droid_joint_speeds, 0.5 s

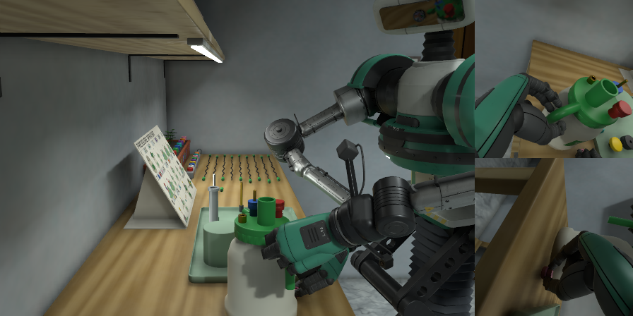R joints 70 14 -122 116 -10 -85 46, 345 52 18, 69 -31 -65, 41 91 -1, 4, tips 15 33 124, 16 59 125, 6 44 71, -10 40 63, -21 39 57. L joints 7 93 -27 125 116 -17 31, 415 193 180, -6 -82 -57, -98 -5 17, 21, tips 15 -29 124, 24 -65 125, 6 -65 125, -10 -41 66, -22 -40 59. Torso joints 282. Base. Camera 622 859 474, -17 -96 -20, -98 17 1

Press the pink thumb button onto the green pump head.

[0.03, 0.02, 0.04, 0.07, 0.04, -0.03, -0.04, 1.00, 0.000, 0.000, 0.000, 0.000, 0.000, 0.000, 0.000, 0.000, 0.000, 0.000, 0.000, 0.000, 0.000, 0.000, 0.000, 0.00, 0.00, 0.00, 0.00, 0.00, 0.00, 0.00, 0.78, 0.000, 0.000, 0.000, 0.000, 0.000, 0.000, 0.000, 0.000, 0.000, 0.000, 0.000, 0.000, 0.000, 0.000, 0.000, 0.000, 0.000, 0.000, 0.000]
